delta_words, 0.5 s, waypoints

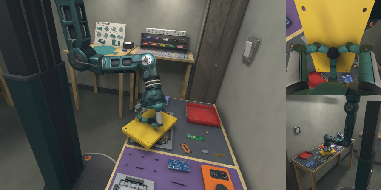R 58 405 505, 0 100 0, -38 0 92, 27, tips 0 -22 135, 18 11 135, -20 11 135. Base. Camera 1305, 3 48 88, 100 -6 0

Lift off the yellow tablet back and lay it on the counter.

R left 31 near 68 cw 33 close 14t500510494i484491489m516491489 B500500500
